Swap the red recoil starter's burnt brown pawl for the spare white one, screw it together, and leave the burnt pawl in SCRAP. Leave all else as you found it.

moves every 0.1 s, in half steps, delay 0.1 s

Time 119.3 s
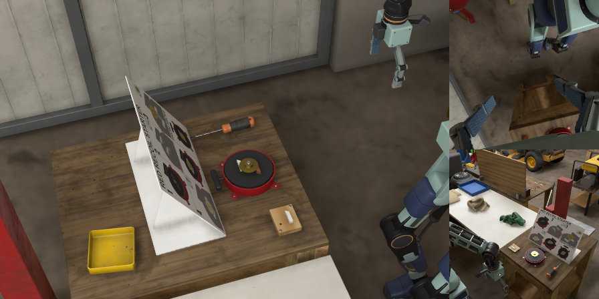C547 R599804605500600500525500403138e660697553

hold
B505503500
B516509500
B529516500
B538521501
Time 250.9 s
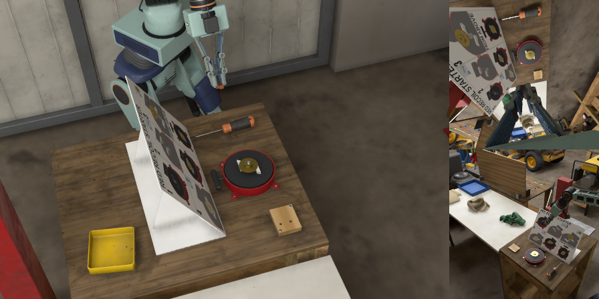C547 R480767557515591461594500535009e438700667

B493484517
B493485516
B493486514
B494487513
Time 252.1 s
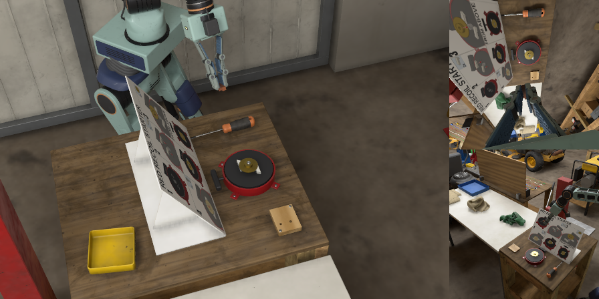C547 R481767555519591463589500545009e427700660

B499497503
hold
hold
hold
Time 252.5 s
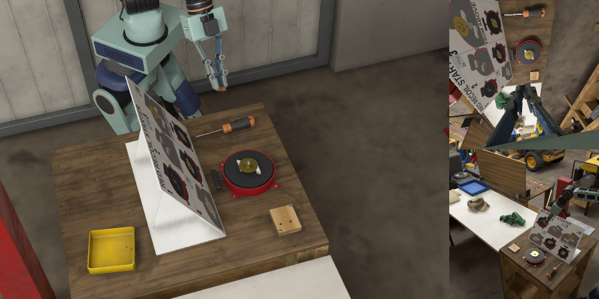C547 R481767555519591463589500545009e427700659

R485498495
R465496488499500503500
R437494479501502506500
R414492472500502507500
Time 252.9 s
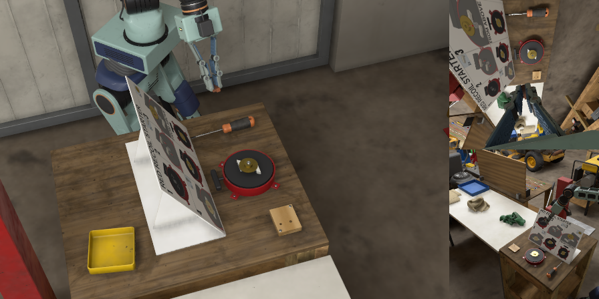C547 R474767553517591463589502545009e426700659

R401490465501502509500
R396488465501502509500
R395488464501502509500
R398490464499502510500
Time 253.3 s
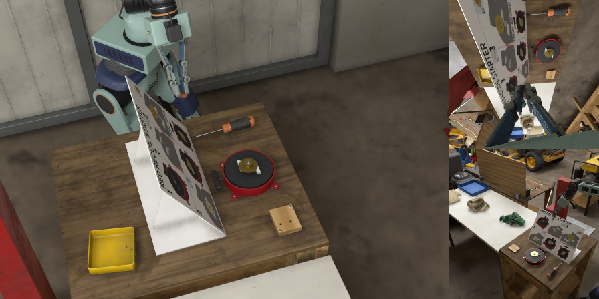C547 R451764545511592463590507544009e423700657

R398490464499504510500
R398490464499504510500
R395490464501502509500
R397494463502502511500
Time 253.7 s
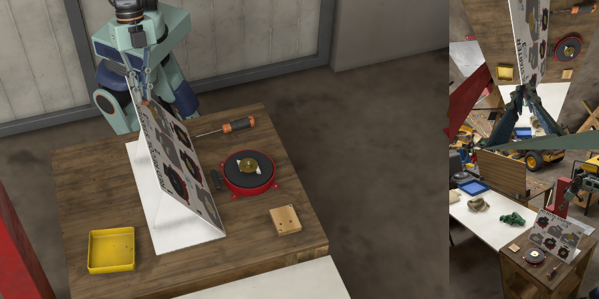C547 R429762538504593463590513543009e420702652

R403508457500504512500
R413526451499504510500
R434550446500506504500
R458572444499510498500
